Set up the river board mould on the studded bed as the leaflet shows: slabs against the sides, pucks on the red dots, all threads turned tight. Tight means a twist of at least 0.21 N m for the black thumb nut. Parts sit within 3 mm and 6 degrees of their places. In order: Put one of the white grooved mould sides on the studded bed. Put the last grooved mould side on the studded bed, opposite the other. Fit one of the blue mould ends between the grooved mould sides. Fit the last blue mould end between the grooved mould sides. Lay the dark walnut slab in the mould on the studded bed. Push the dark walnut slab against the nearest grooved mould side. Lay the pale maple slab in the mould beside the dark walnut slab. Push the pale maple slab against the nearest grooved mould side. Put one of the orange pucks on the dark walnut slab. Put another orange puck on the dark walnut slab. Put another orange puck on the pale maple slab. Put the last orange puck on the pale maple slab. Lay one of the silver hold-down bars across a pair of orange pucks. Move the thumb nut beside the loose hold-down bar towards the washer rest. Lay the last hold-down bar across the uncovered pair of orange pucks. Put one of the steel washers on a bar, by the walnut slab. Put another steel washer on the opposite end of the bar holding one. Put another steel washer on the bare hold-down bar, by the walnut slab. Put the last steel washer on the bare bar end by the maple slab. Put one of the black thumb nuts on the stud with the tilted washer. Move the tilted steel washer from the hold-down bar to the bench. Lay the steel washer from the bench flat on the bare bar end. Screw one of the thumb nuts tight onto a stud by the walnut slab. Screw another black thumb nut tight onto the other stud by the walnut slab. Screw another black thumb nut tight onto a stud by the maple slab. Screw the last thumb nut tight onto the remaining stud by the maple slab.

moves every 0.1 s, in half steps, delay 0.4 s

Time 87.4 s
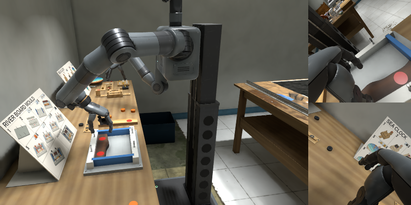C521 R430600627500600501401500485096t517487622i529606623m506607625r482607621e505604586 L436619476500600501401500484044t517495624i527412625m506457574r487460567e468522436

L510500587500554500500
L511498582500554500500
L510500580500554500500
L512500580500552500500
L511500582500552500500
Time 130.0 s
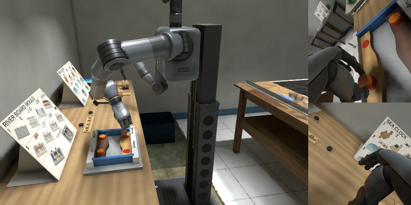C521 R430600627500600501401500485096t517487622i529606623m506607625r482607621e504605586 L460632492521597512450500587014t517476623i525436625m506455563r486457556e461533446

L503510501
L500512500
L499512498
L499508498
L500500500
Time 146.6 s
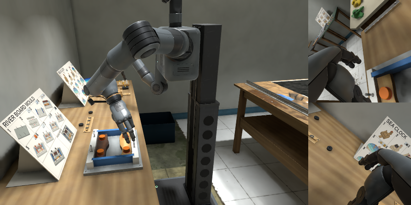C521 R430601627500600501401500485096t517487622i529606623m506607625r482607621e504605586 L466616451520597511453500588082t516500624i528403625m506400625r487460567e494516418

L500498373495516511500t500496500i500504500m500505500
L501500375496516512500t500497500i500504500m500505500
L500500373494516513500t500499500m500502500
L502500372494514513500t500495499i500504499m500504499r500500498
L499504376496514512500t500500499i500501500m500501500r500500501
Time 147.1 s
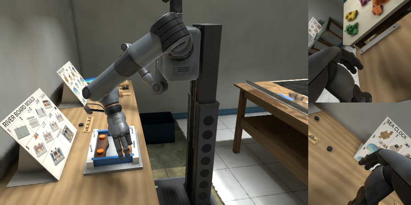C521 R430600627500600501401500485096t517487622i529606623m506607625r482607621e504605586 L467616417513599505465500594049t517486624i527420625m506419625r487460567e516512413

L500522387497512509500t500501500m500501500r500500501
L499542405497510507500t500502500r500500501
L498558439499506506500
L497566473e450520497
L496560493
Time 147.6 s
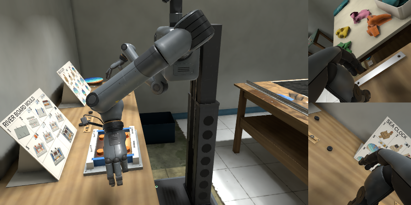C521 R430600627500600501401500485096t517487622i529606623m506607625r482607621e504605586 L467617383503600501478500598043t517483623i526423625m506422625r487460566e527512413

L496542501
L501524502
L501508502
hold
hold
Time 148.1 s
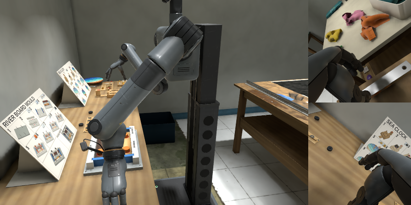C521 R430600627500600501401500485096t517487622i529606623m506607625r482607621e504605586 L467632371500600500481500598044t517484623i526423625m506423625r487460567e516517412

L498500501500502500500
hold
L500514500
L498538501
L498552501
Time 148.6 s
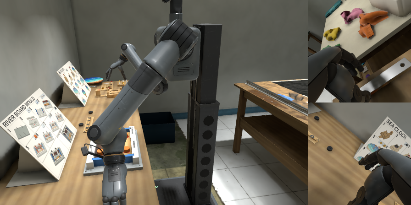C521 R430600627500600501401500485096t517487622i529606623m506607625r482607621e504605586 L467634371500600500481500598044t517484623i526423625m506423625r487460567e515517412

L497550499
L498534501
hold
hold
L500500500
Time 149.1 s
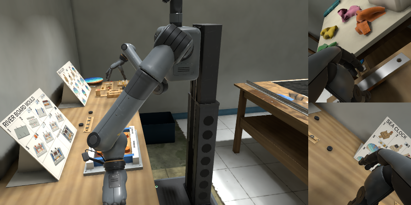C521 R430600627500600501401500485096t517487622i529606623m506607625r482607621e504605586 L466643371500600500482500598044t517484623i526423625m506423625r487460567e509523412

hold
Lt500495501i499506500m500505500
hold
Lt500495500i499506500m500505500
Lt500495500i499506500m500505500
